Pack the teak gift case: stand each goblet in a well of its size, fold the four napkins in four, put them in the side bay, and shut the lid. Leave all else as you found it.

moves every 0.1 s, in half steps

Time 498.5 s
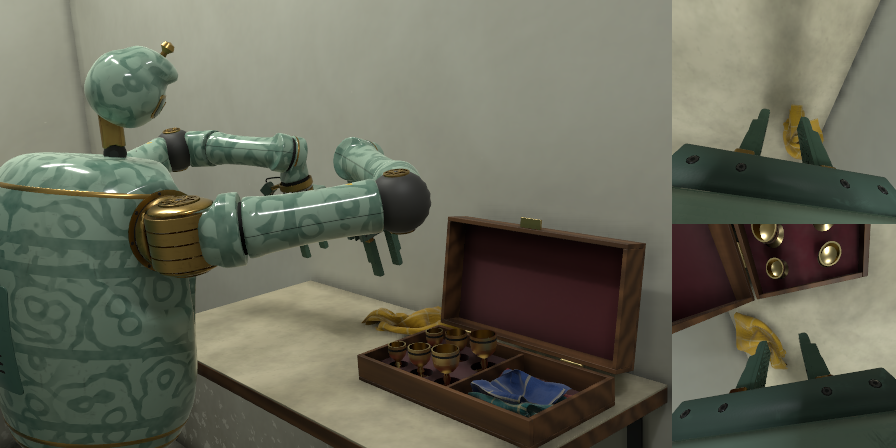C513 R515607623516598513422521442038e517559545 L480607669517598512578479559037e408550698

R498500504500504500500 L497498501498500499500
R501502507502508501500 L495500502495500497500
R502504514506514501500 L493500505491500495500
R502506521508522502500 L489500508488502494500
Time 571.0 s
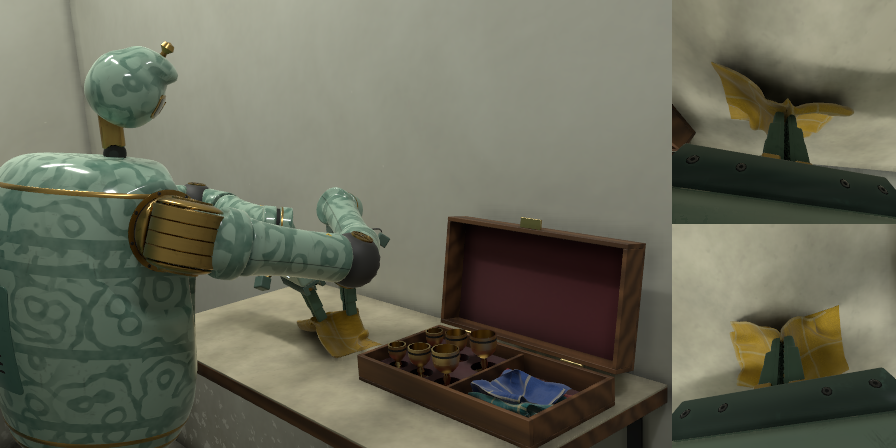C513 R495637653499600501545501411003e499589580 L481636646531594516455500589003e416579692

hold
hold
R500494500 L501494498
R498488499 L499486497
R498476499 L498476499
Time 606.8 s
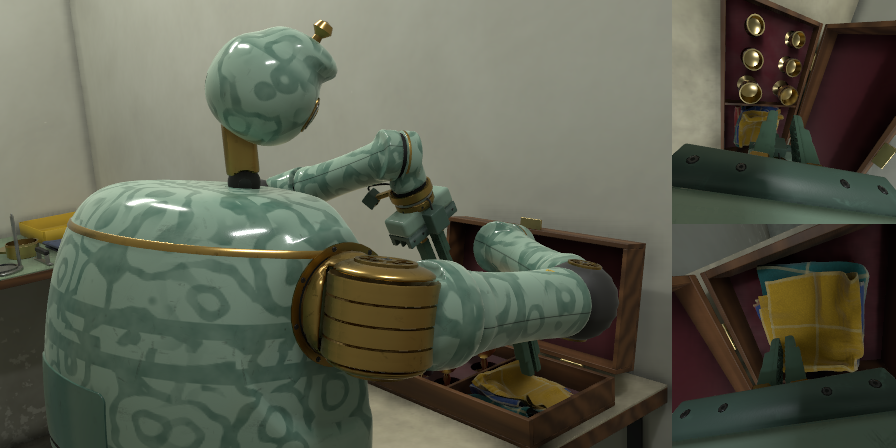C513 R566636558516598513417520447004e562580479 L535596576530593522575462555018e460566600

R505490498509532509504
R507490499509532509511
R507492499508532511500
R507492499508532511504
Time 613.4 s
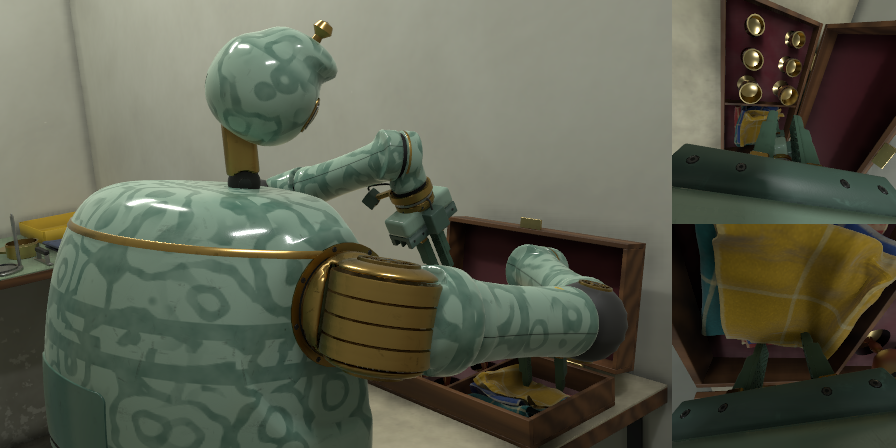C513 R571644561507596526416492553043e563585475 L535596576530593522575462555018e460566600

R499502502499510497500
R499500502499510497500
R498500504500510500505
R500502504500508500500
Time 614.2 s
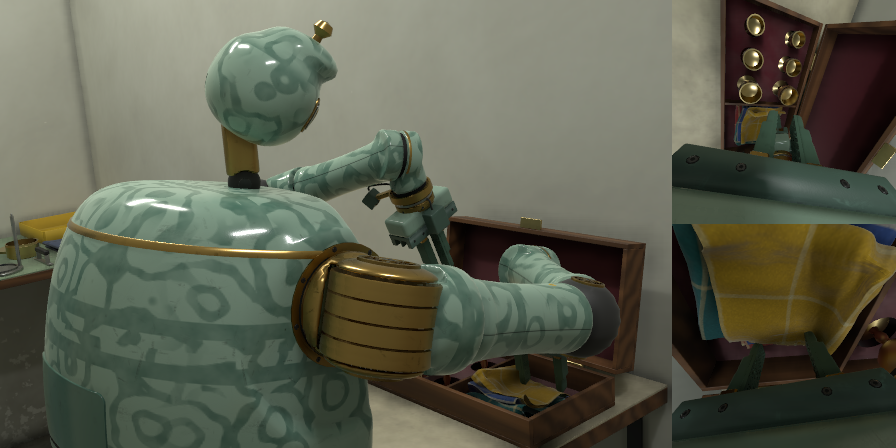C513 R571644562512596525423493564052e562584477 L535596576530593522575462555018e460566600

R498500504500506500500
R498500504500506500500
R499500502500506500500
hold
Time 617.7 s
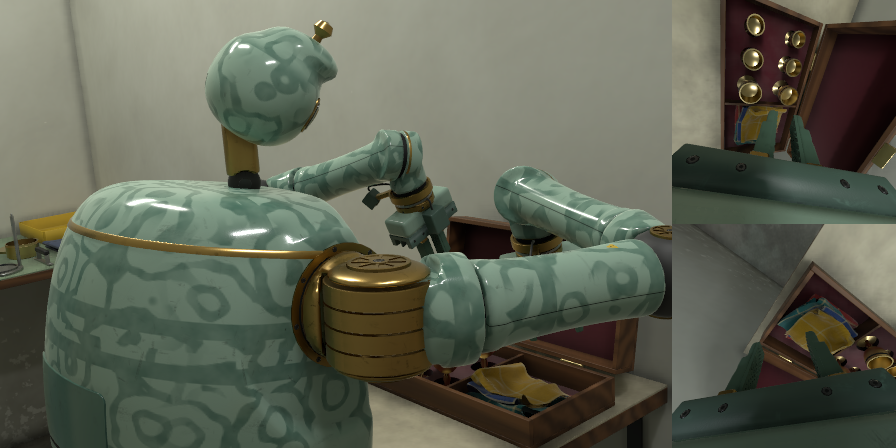C513 R569610530517597516402515511055e578565451 L535596576530593522575462555018e460566600

R498480425490474497500
R499482428490474497500
R499482428491474495500
R497480427491474495500
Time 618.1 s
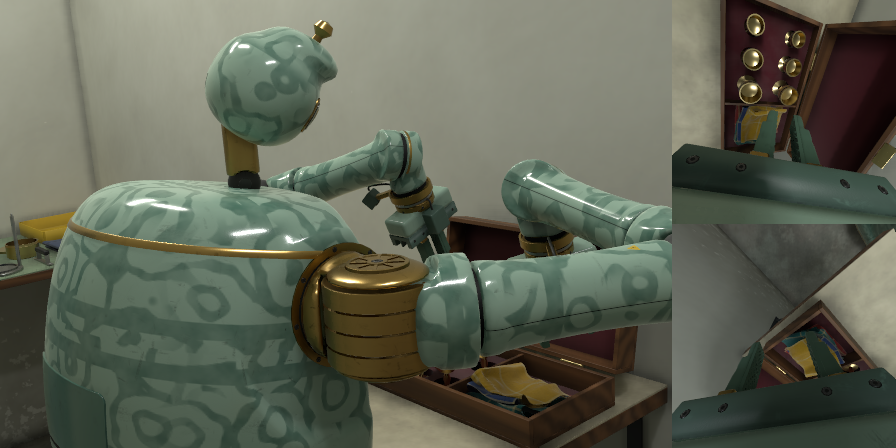C513 R569606514517597514402519491055e581562438 L535596576530593522575462555018e460566600

R498482434492476498500
R498486443492478498500
R499490459494484499500
R499492475496492498500
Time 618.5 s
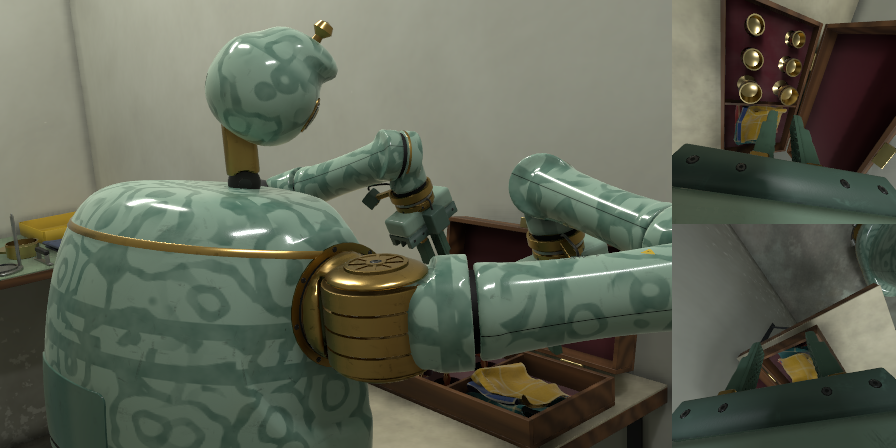C513 R568603502517598513405520475055e581560428 L535596576530593522575462555018e460566600

R499496488498496499500
hold
hold
L504494500
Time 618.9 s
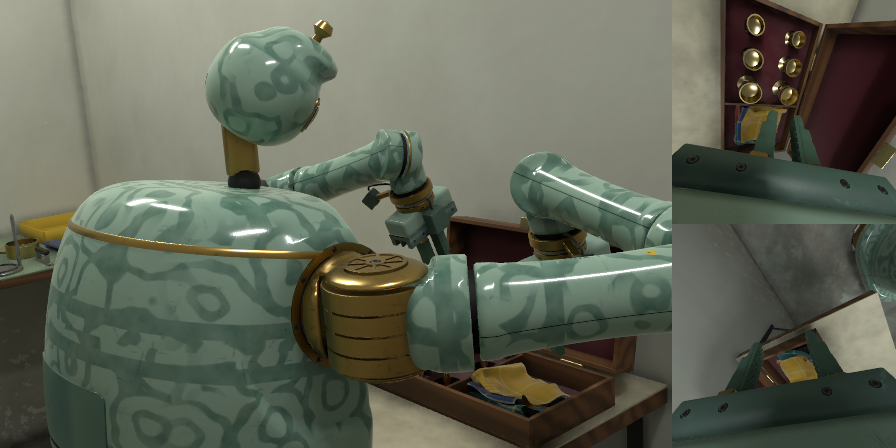C513 R568602501517598513406520473055e581560426 L535596576530593522575462555018e460566600

L510490503
L520482506499500502500
L527474509
L535466511499500502500
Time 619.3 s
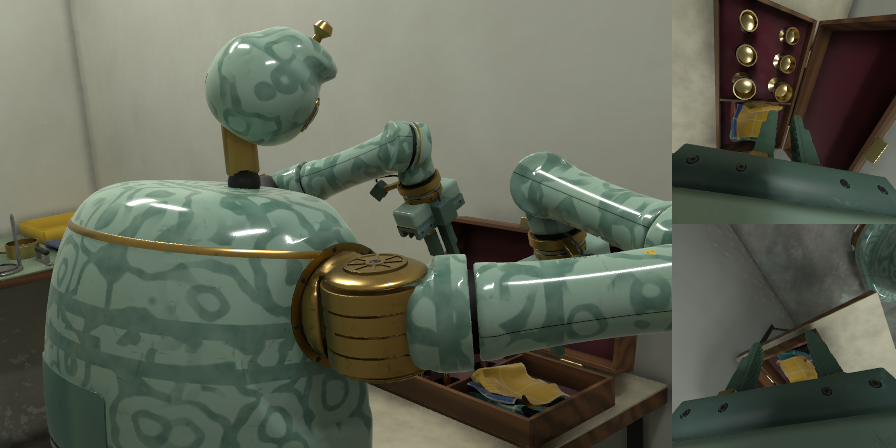C513 R568602501517598512406520473055e581560426 L539592577529593522575463555018e463564599

L540462514499500502500
L543460513497500501500
L542460515497500501500
L542462515499500502500
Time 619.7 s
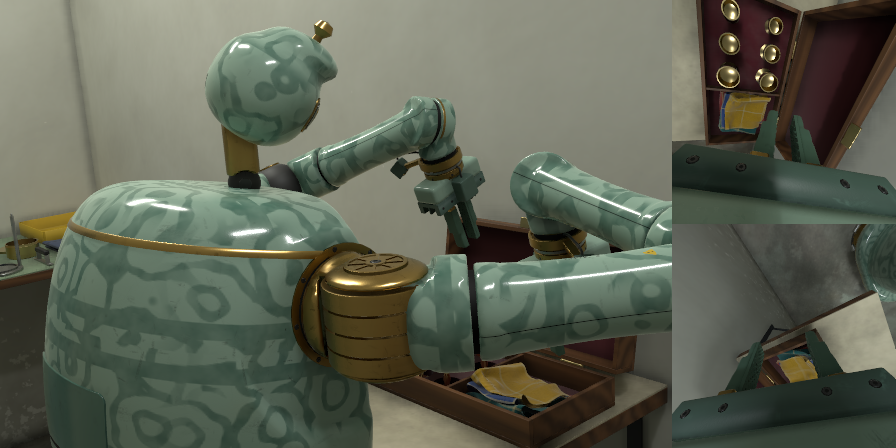C513 R568602501517598512406520473055e581560426 L548584580528594520576466556018e471559595

L542462515499500502500
L544466516499500502500
L545472518499500502500
L545480518499500502500
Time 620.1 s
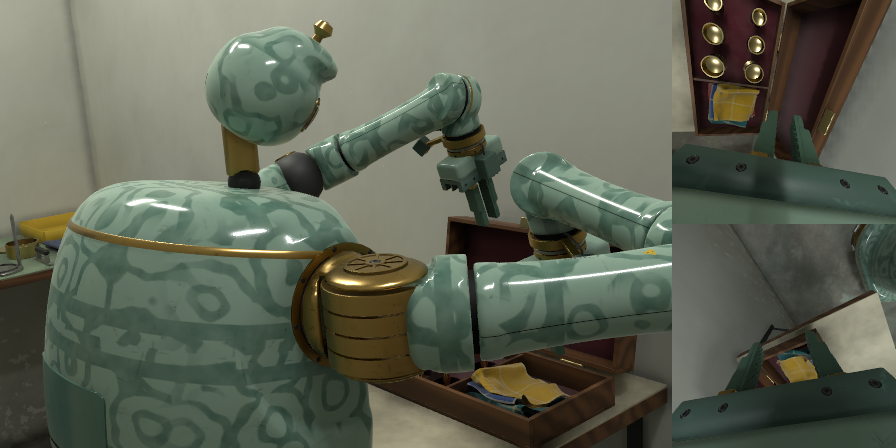C513 R568602501517598512406520473055e581560426 L558578584525595519577468556018e479554588

L542486519499500502500
L540490518498498504500
L539494520496498503500
L539496520496500503500
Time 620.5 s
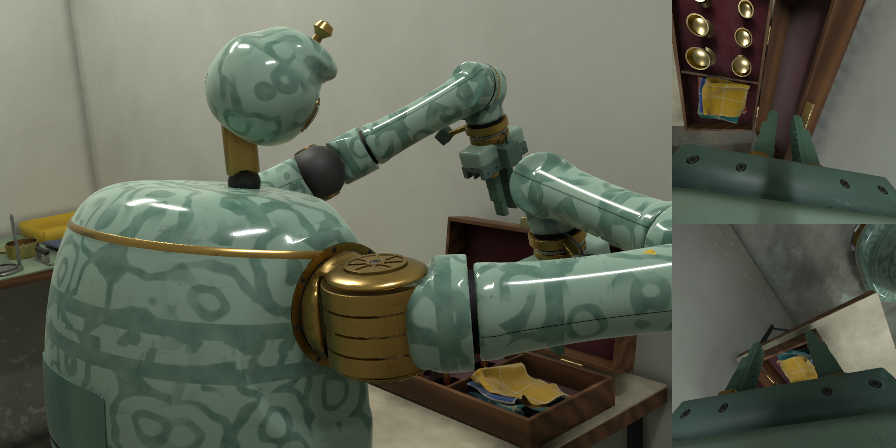C513 R568602501517598512406520473055e581560426 L567575588522596516577472557018e488551579

L539500520498500504500
L534504517
L524508515
R498498499 L518510514
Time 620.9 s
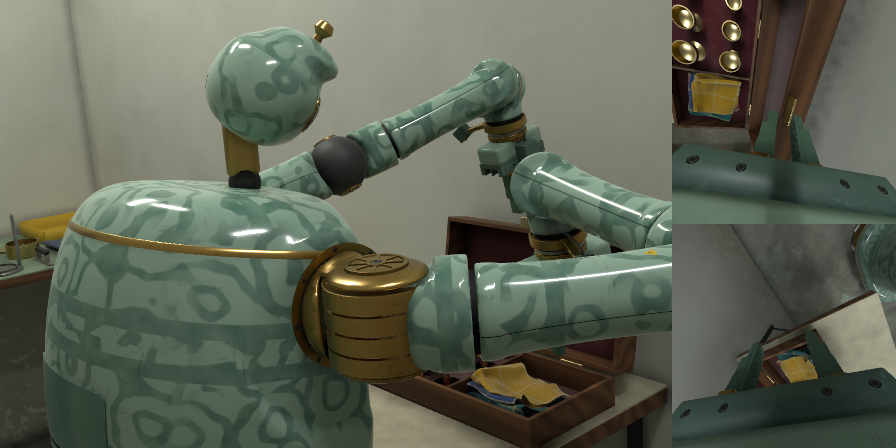C513 R569602501517598512406520473055e581560426 L574577592520597515578475558018e496547567

L512510511
L510506507
L504502505
L502500501
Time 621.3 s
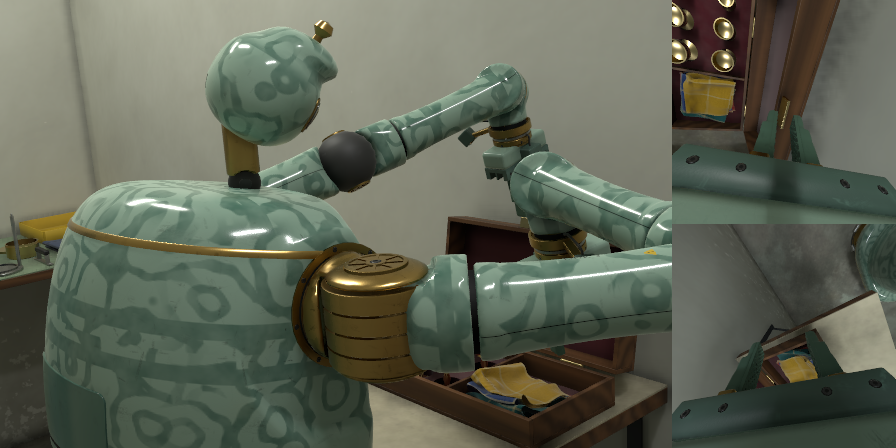C513 R569602501517598512406520473055e581560426 L576578594521597515577474558018e499545561

L499500502
hold
hold
hold
hold
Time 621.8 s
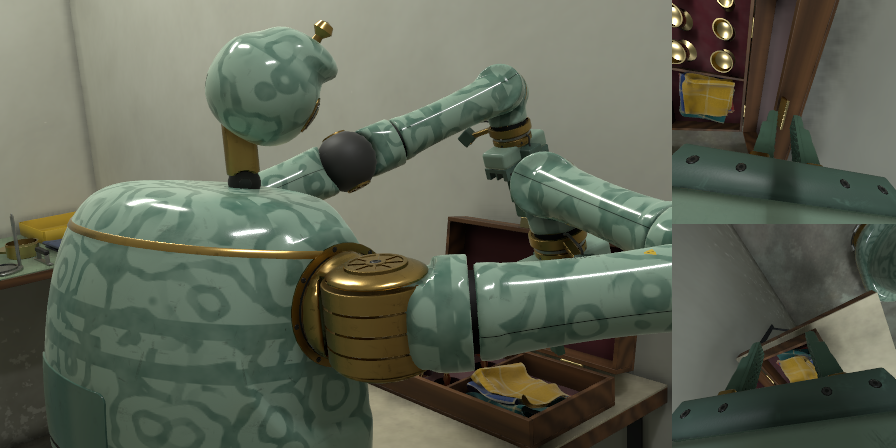C513 R568602501517598512406520473055e581560426 L576578594521597516577474558018e499545561

L500500500
L500504500500502500500
L501506498
L500508500
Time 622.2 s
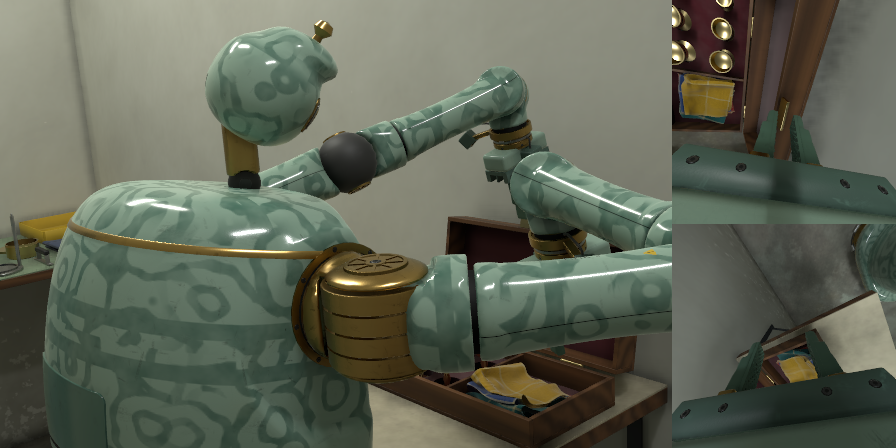C513 R568602501517598512406520473055e581560426 L576580594521597515578474557018e499545561

L502510501
L502510501
L500510500
L500510500
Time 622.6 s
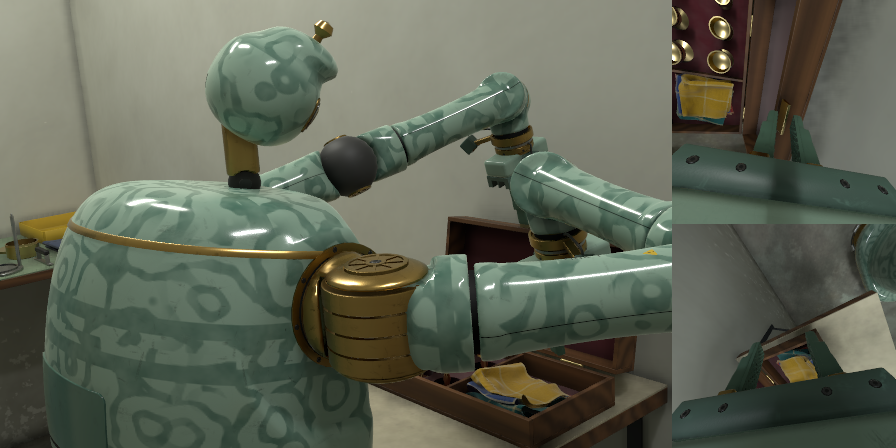C513 R569602501517598512406520473055e581560426 L577582594521597515578474557018e499547562

L502510501500500500496
L502508501
L500506500
L498504499
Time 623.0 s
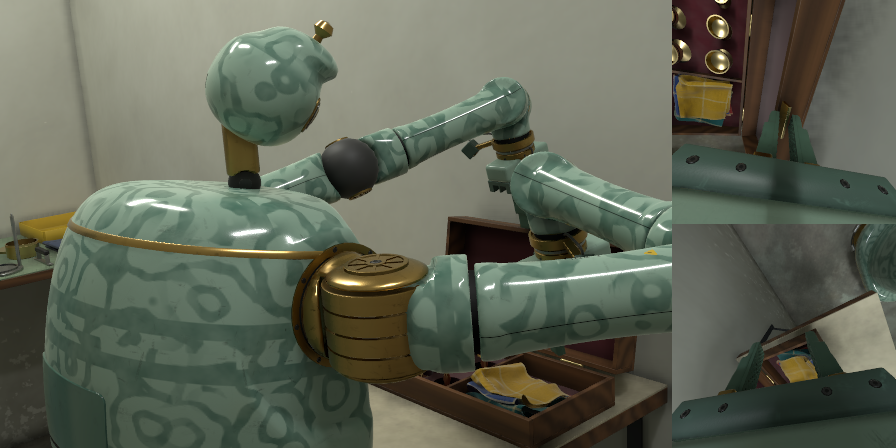C513 R569602501517598512406520473055e581560426 L577584594521597516578474557014e500548561

hold
L498500499
hold
hold
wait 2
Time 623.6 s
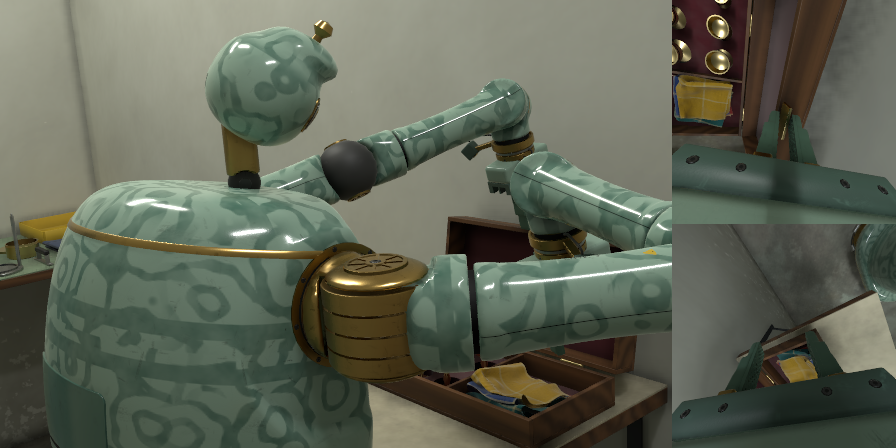C513 R568602501517598512406520473055e581560426 L577584594521597515578474557014e499548563

L496498498499498497500
L493496496
L491496495501500498500
L493498492501500498500
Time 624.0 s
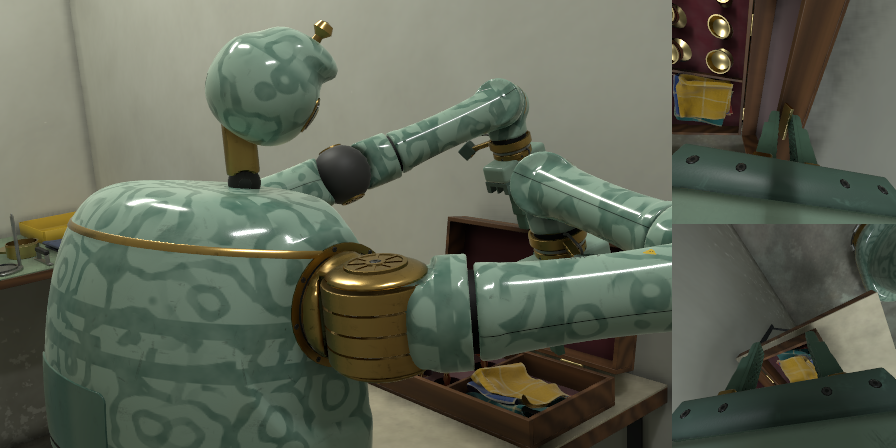C513 R568602501517598512406520473055e581560426 L576584594522596516577473558014e497551568

L491498491502500496500
L490498493
L488498494501500498500
L490498493503500499500
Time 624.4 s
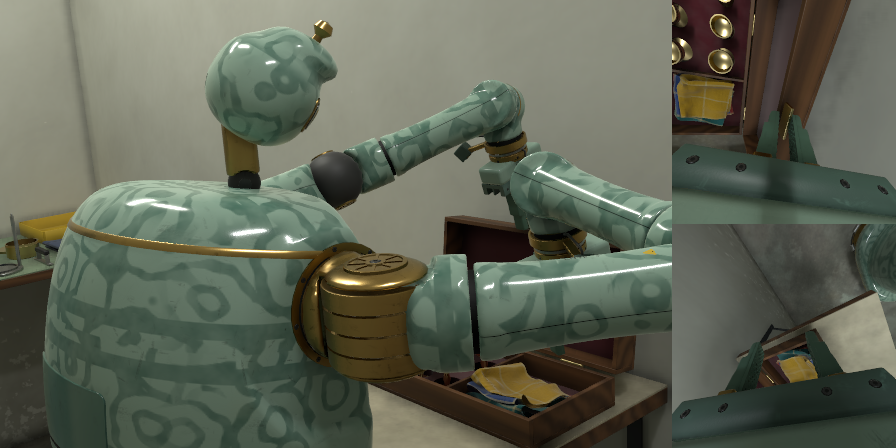C513 R568602501517598512406520473055e581560426 L574584592524596517576471557014e493554574

L490498493504500497500
L490498493
L488498492501500498500
L490498493502500496500
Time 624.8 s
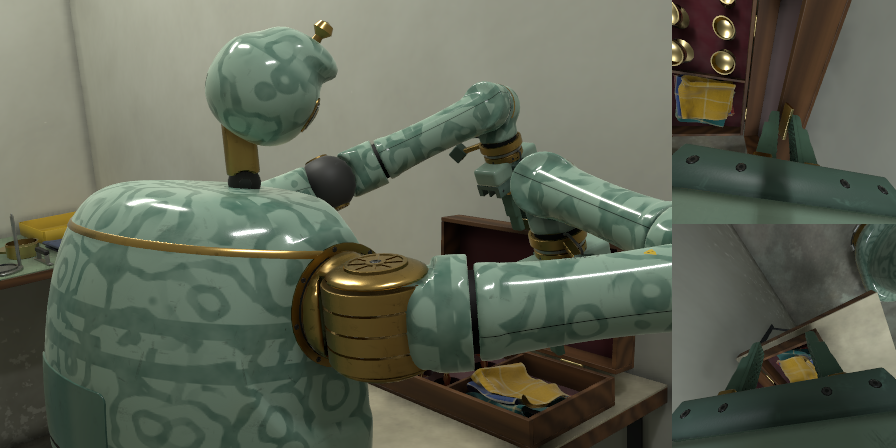C513 R568602501517598512406520473055e581560426 L573583591525595519576468557014e491556578

L490498493
L490498493501500498500
L488498492501500498500
L488498492502500496500
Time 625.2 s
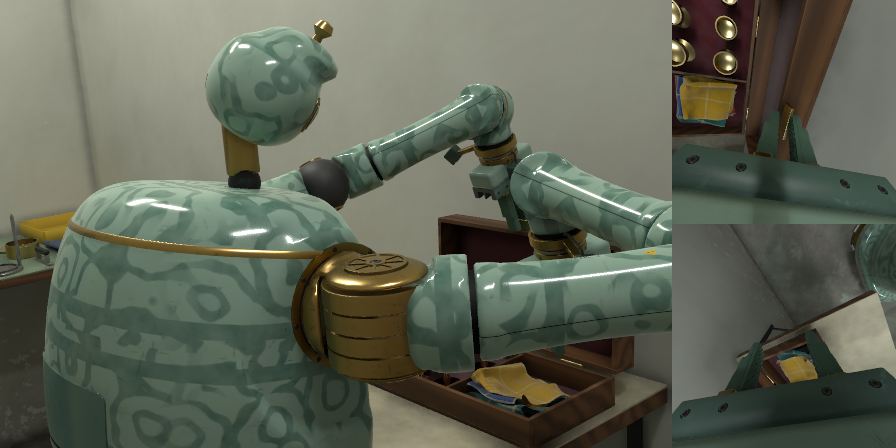C513 R569602501517598512406520473055e581560426 L571583590527594520575466556014e488557581

L490498493
L490498493501500498500
L490500493501500498500
L490500493504500497500
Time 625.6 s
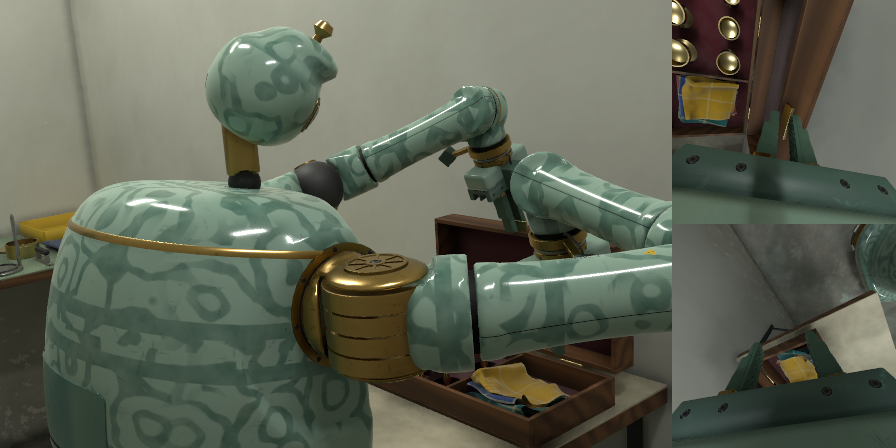C513 R569602501517598512406520473055e581560426 L569583588529593521574464556014e486558583

L491498495
L491498495501500498500
L492498494501500498500
L492498494
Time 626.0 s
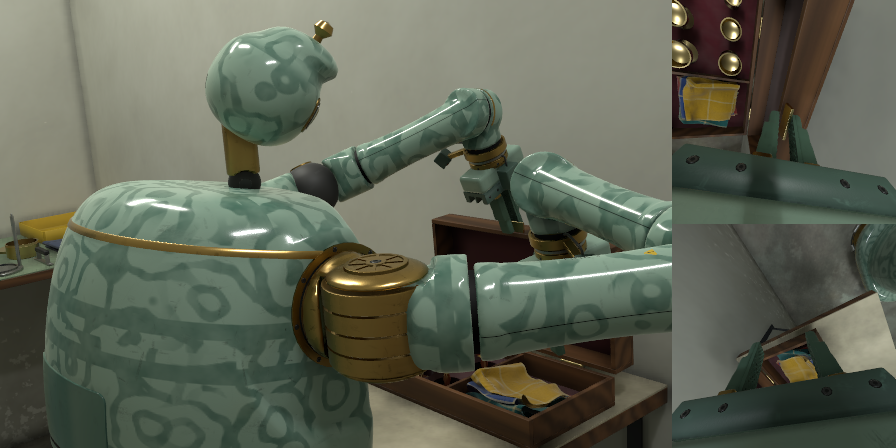C513 R568602501517598512406520473055e581560426 L567583587531592523574462556014e484559585

L496498495501500498500
hold
L498500499
hold
hold
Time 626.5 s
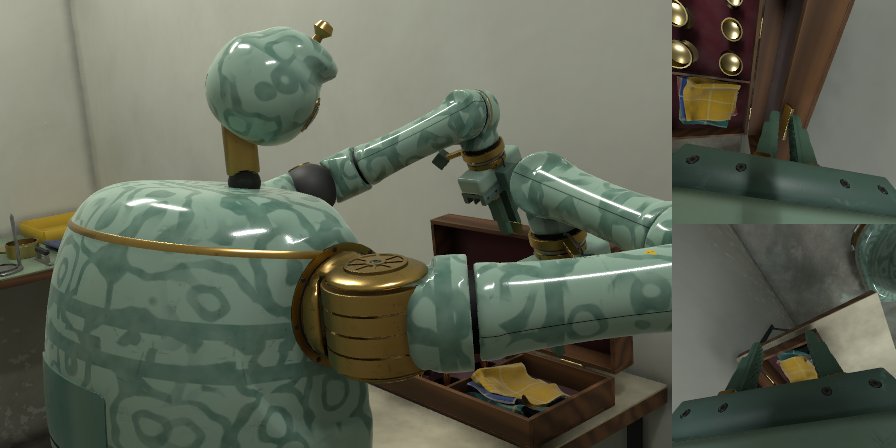C513 R568602501517598512406520473055e581560426 L567583587532592523573461555014e483559586

L496498498500502500500
L494498495
L488500492503502499500
L485500490504500497500
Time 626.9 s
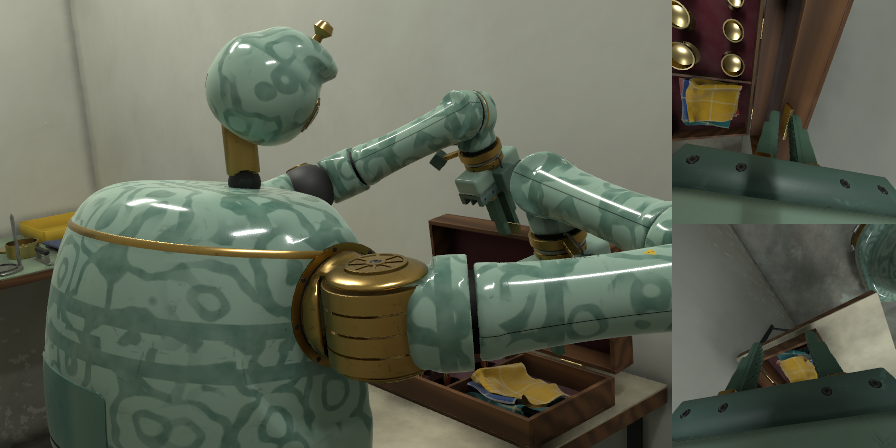C513 R568602501517598512406520473055e581560426 L566583586532592524574460554014e482560586

L482502486503500495500
L477502484504500493500
L473504482506500492500
L473504482506500492500
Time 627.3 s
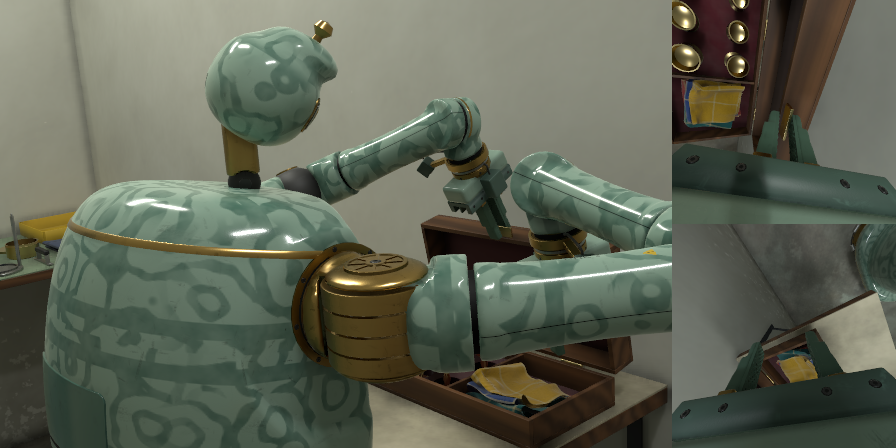C513 R568602501517598512406520473055e581560426 L561584582537589528571454552014e478561590

L474506480505500494500
L472506479505500494500
L472508479506500492500
L473508482505500491500e480516512
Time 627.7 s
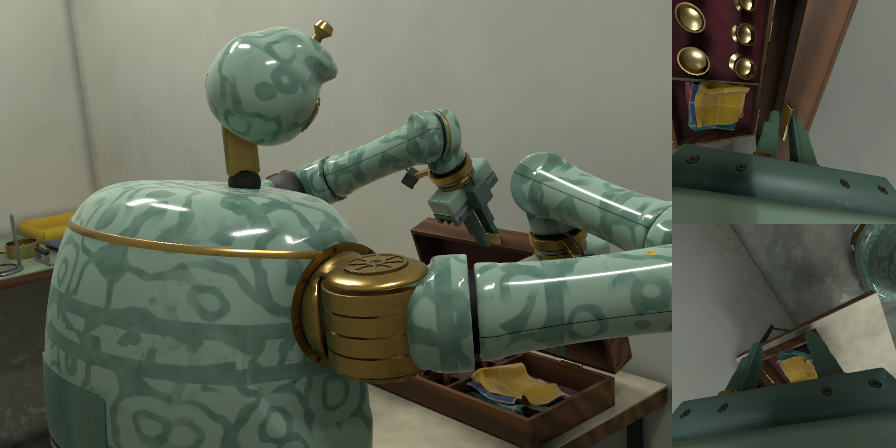C513 R568602501517598512406520473055e581560426 L555585578543585531568447550014e473563594

L473510482504500493500
L475510483505500494500
L474512480505500494500
L476512481506500492500
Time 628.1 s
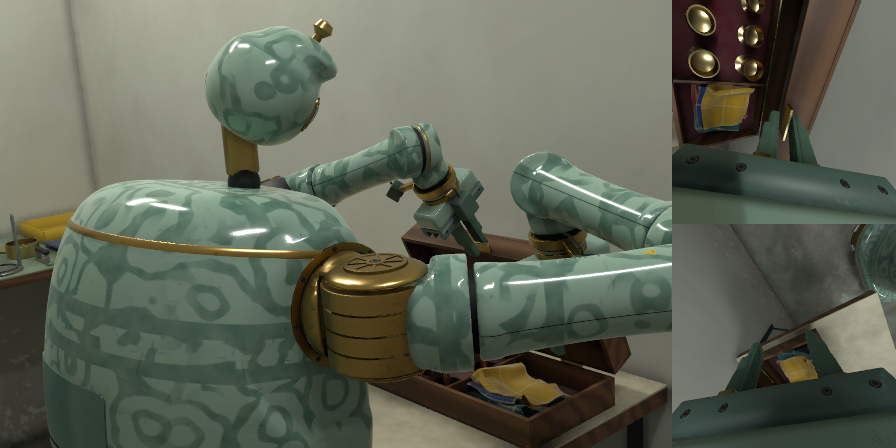C513 R568602501517598512406520473055e581560426 L550588574547581535565441548014e469565596

L476514481506500492500
L475514483506500492500
L475516483505500494500
L477516484505500494500
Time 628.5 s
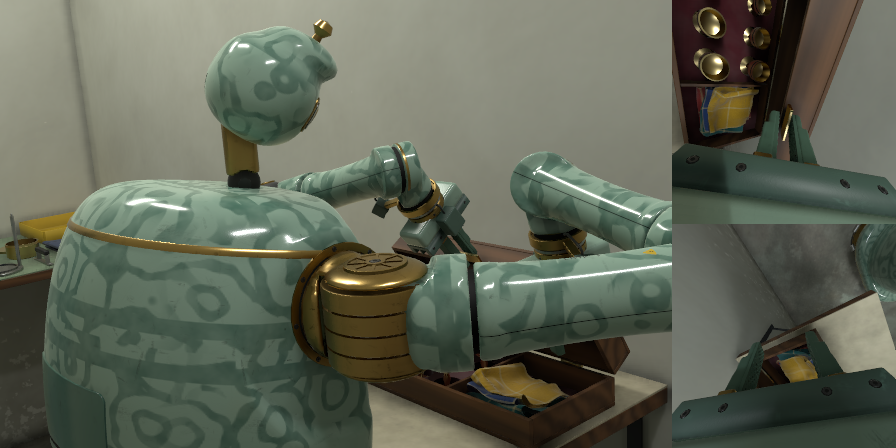C513 R568602501517598512406520473055e581560426 L545591570552576538562436545014e466567597

L477518484506500492500
L478518482505500491500
L479518485505500491500
L479520485506500492500
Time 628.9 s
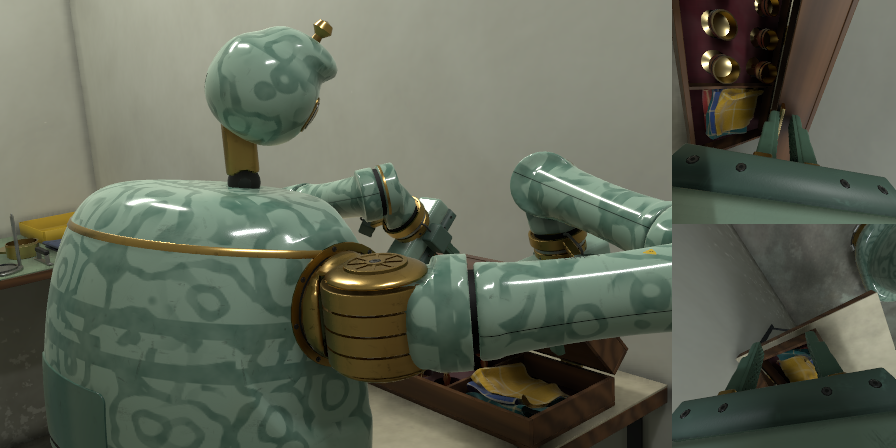C513 R568602501517598512406520473055e581560426 L540595567557571541557430543014e463570598

L479522485505500494500
L480522486505500494500
L480522486506500492500
L480522486506500492500
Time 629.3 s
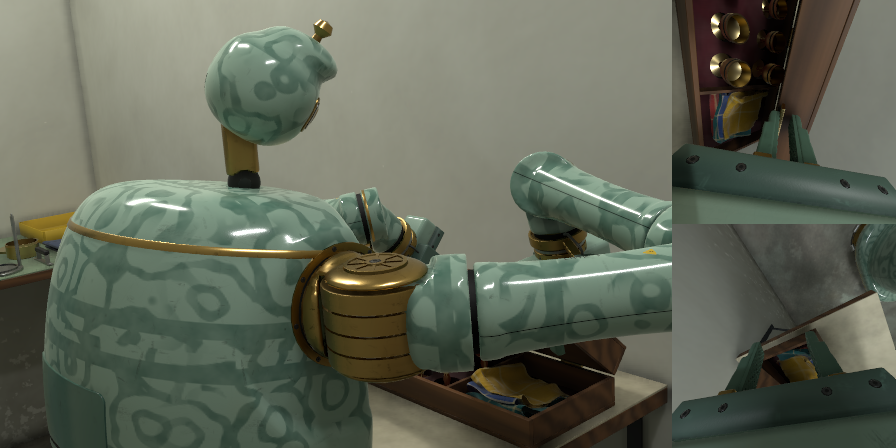C513 R568602501517598512406520473055e581560426 L536600564561566544553425539014e462574599

L482522486506500492500
L481524488506500492500
L483524489505500494500
L485522490505500494500
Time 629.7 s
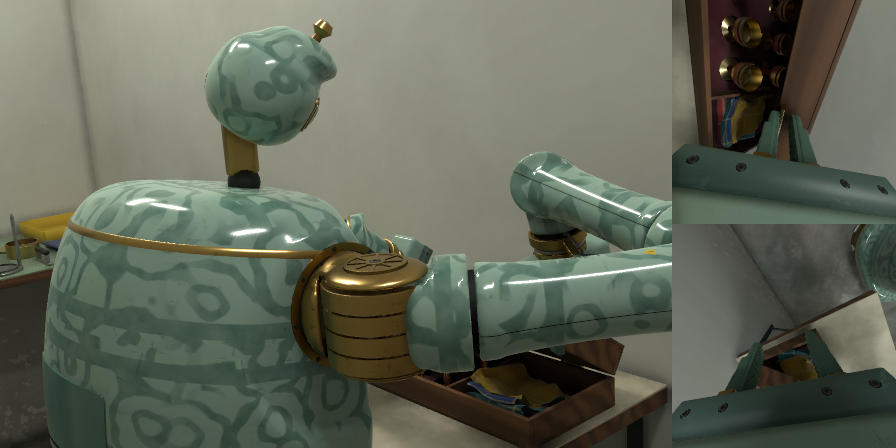C513 R568602501517598512406520473055e581560426 L532605562564561547549421536014e461578598

L489516490
L492514494502500496500
L496508495502500496500
L496506498
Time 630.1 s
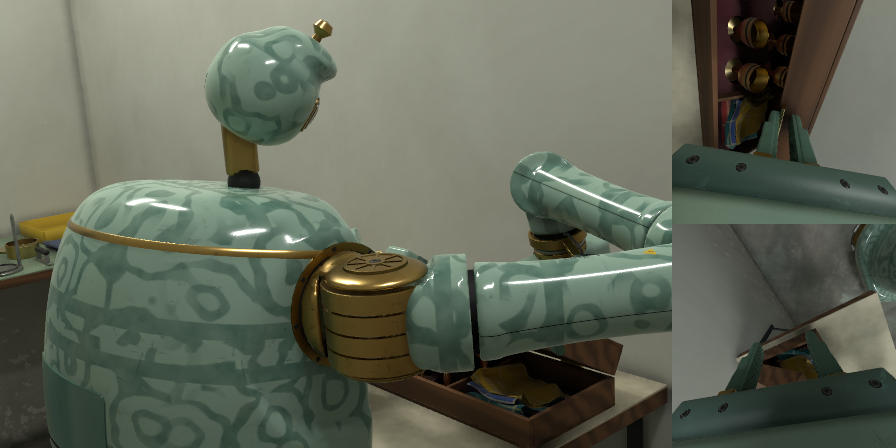C513 R568602501517598512406520473055e581560426 L531608560566558548547418534014e461581598

hold
hold
hold
L500500500503500499500
L499502497
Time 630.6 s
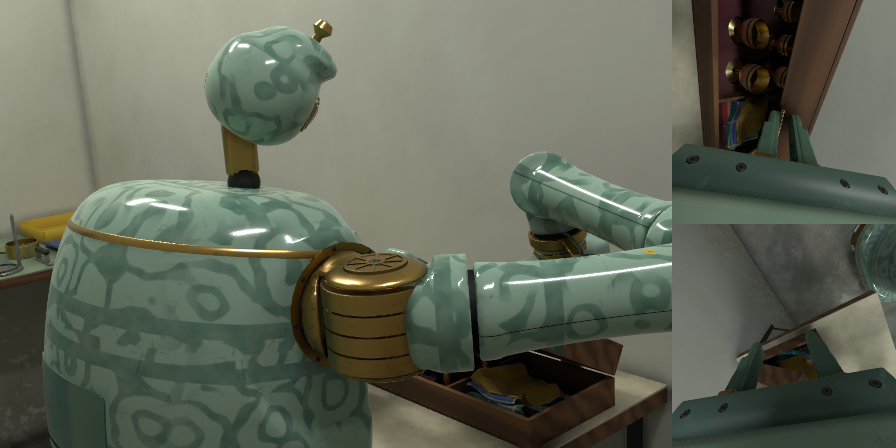C513 R568602501517598512406520473055e581560426 L531608560566557549546418534014e461582597

L500504496502500496500
L498506495502500496500
L496510495
L495510497504500497500
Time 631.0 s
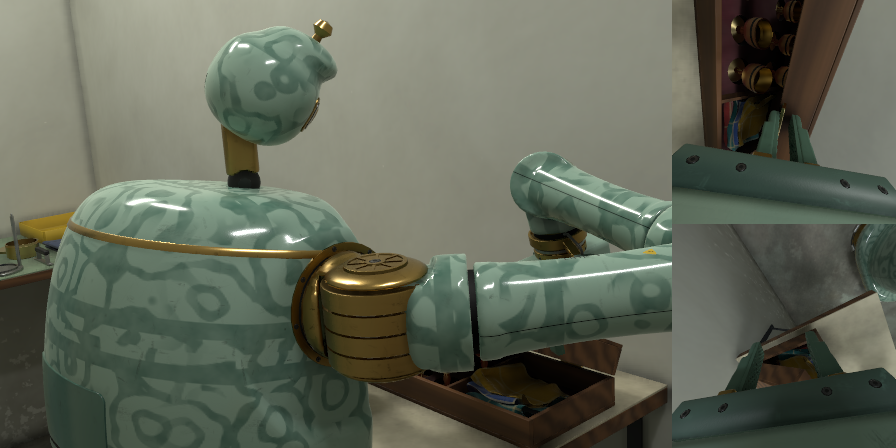C513 R568602501517598512406520473055e581560426 L530610560567556549545417533014e461584597

L495508497
L497508496502500496500
L497510496
L496510498502500496500
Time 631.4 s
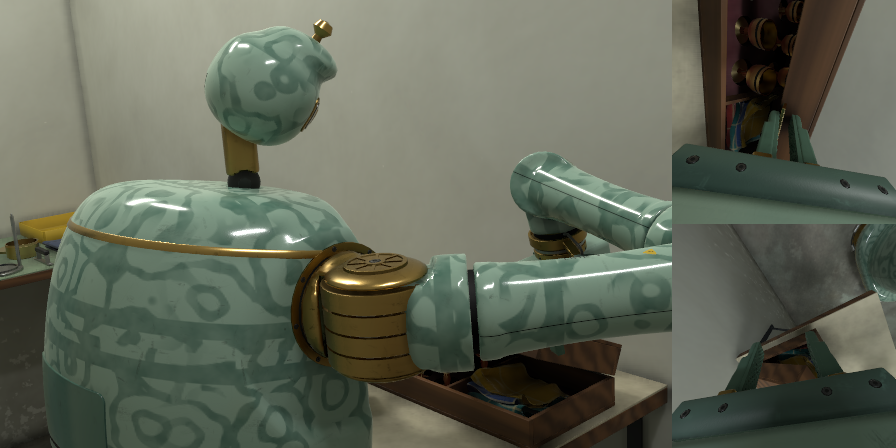C513 R568602501517598512406520473055e581560426 L530612559568554550543416532014e461586596

L496508498
L495508497504500497500
L496508495
L497510496502500496500
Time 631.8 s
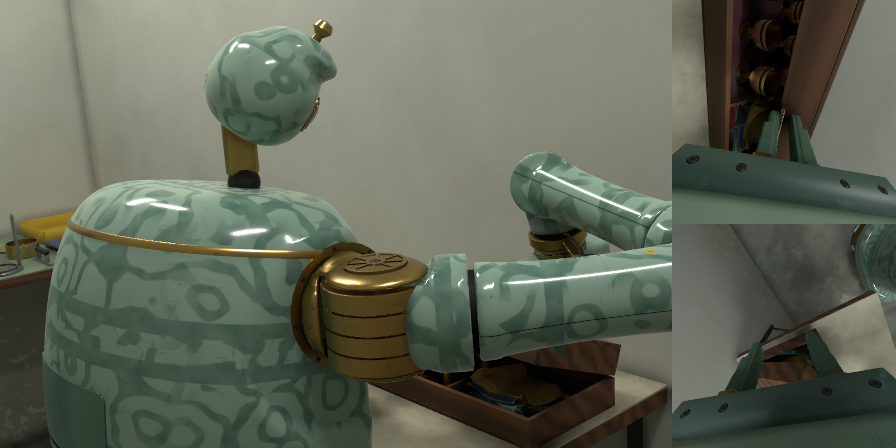C513 R568602501517598512406520473055e581560426 L529614558569551551542414530014e460588596

L497510496502500496500
L496510498
L496508498501500498500
L496508498502500496500
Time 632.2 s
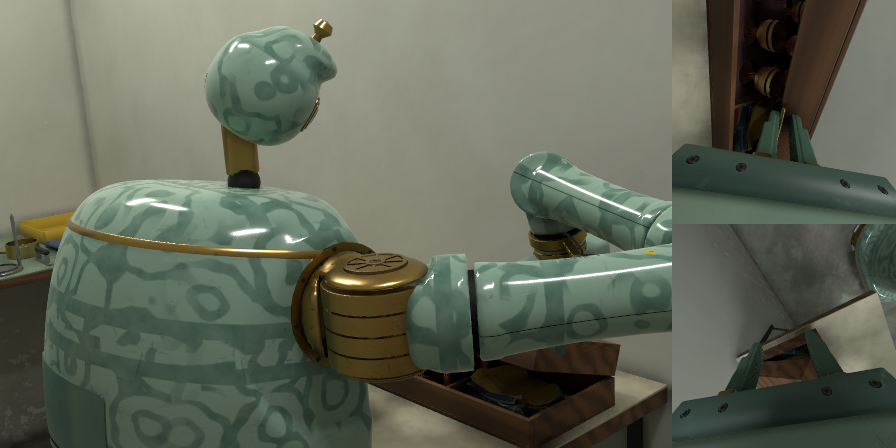C513 R568602501517598512406520473055e581560426 L529617558570549552540413529014e460590595

L495510497
L495510497504500497500
L496510498
L496508498502500496500
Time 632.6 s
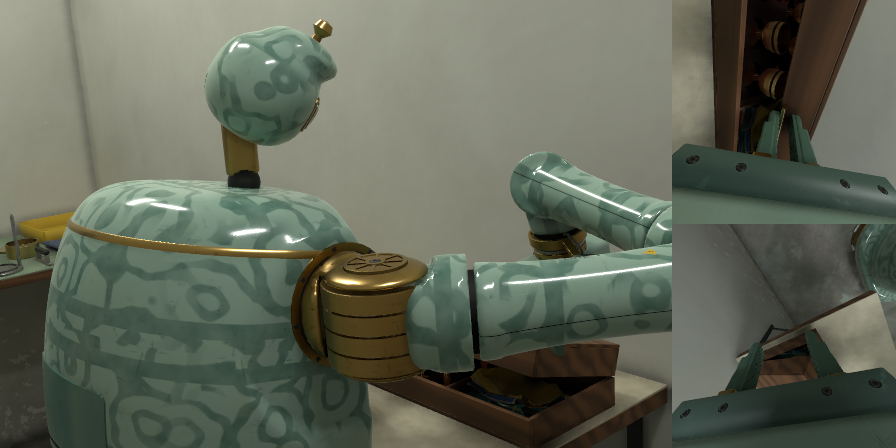C513 R568602501517598512406520473055e581560426 L528619557571547552538412528014e459592595

L496510498
L496510498502500496500
L496508498
L496510498503500499500
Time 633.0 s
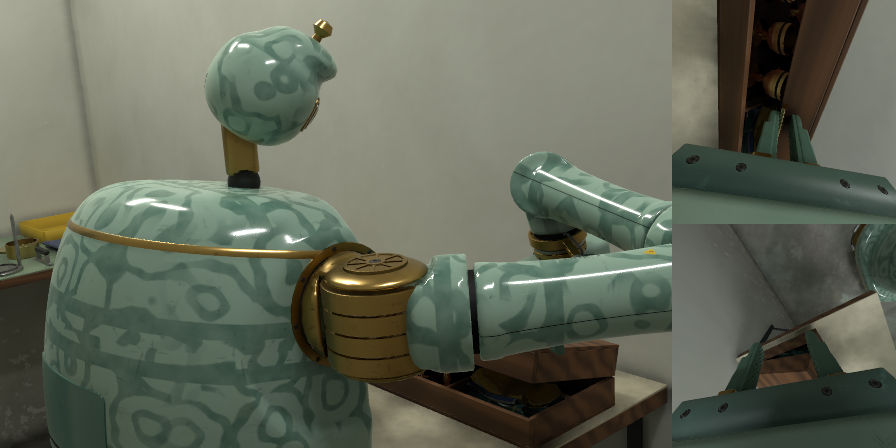C513 R568602501517598512406520473055e581560426 L527621557572545553536411527014e458594594

L498510499504500497500
L498510499
L498510499502500496500
L498510499
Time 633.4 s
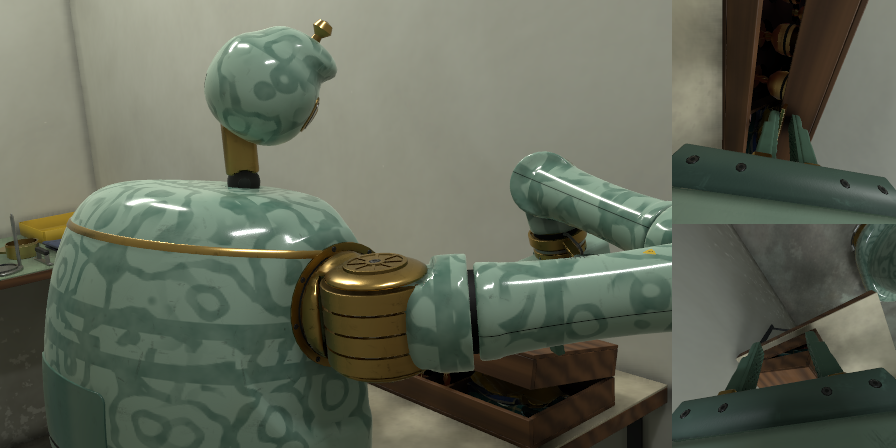C513 R568602501517598512406520473055e581560426 L527623557573542554534409525015e458595594

L498510499501500498500
L498510499501500498500
L498510499502500496500
L498510499
